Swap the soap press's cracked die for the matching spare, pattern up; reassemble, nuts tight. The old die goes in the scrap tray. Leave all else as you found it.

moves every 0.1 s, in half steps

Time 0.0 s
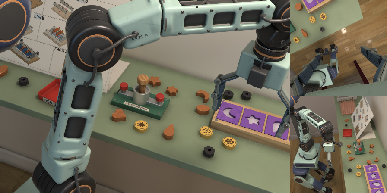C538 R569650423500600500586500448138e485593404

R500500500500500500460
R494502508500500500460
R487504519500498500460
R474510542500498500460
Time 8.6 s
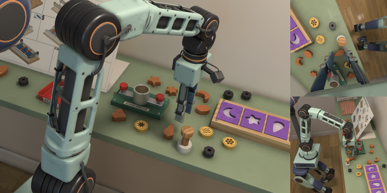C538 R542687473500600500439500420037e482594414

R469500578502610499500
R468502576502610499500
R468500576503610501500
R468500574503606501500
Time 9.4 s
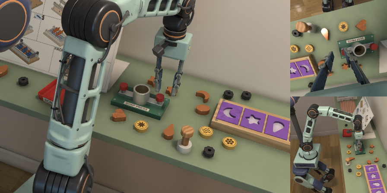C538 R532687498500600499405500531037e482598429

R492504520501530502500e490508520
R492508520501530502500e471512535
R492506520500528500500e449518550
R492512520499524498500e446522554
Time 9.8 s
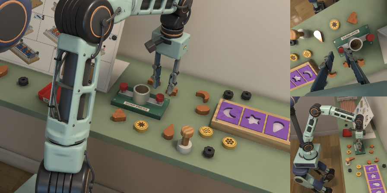C538 R529688503499600500416499554037e476601437

R494526515499520498500e454524547
R498524507500512500500e474516530
R501510502e489506512
hold
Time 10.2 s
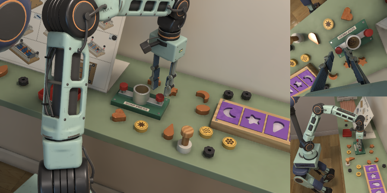C538 R529692506500600500422500562037e469604444

hold
R501512502
R501524502
R501532502
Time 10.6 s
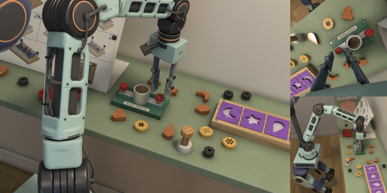C538 R529694506500600500421500562037e469605445

R500534500
R500524500
R500508500500500500463
R500502500
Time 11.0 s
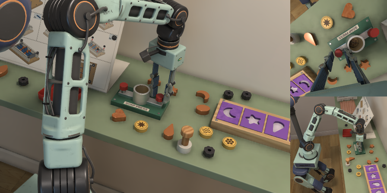C538 R529699506500600500421500562035e469606446

hold
hold
hold
hold
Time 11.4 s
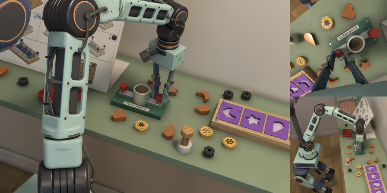C538 R529699506500600500421500562027e469606446

R500500500500492500500
R500500500500452500500
R500500500500406500500
R500500500500386500500
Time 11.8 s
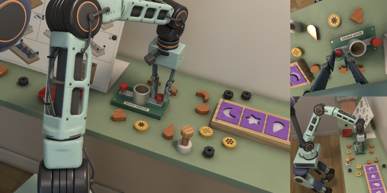C538 R529699506500600500409500540027e472605444

R500500500500384500500
R501500502500382500500
R501500502500384500500
R501500502501384502500
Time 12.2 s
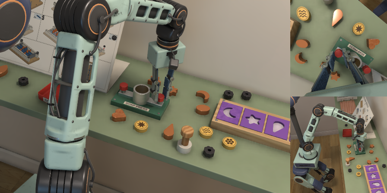C538 R529699506500600499411500455027e476603441

R499500503501384502500
R498500501501384502500
R498500501501382502500
R498500501500382500500
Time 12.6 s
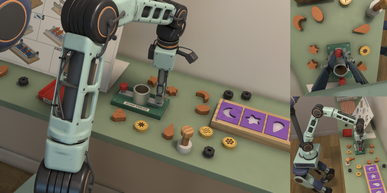C538 R529699506500600500489500401027e480602438

R498500501500384500500
R499498503500382500500
R499498503498382501500
R498498501498382501500
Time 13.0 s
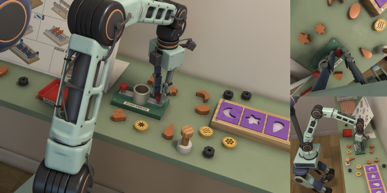C538 R529699506500600500562500421027e484601436

R498498501500384500500
R498498501500384500500
R498498501500382500500
R498498501500384500500
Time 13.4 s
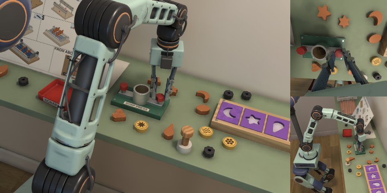C538 R529699506500600500600500509027e487601434

R498498501500384500500e508500497
R499498503500384500500
R499498503500382500500
R499498503500382500500
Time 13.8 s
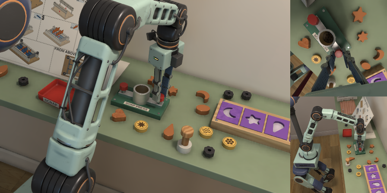C538 R529699506500600500566500576027e490601433

R499498503500382500500
R499498503500384500500
R499498503500382500500
R499498503500384500500
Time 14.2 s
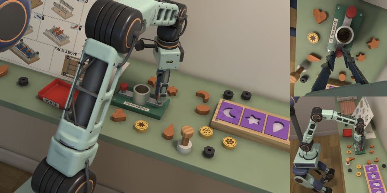C538 R529699506500600500472500596027e493601431

R499498503500388500500
R499498503500416500500
R499498503500450500500
R499498503500466500500
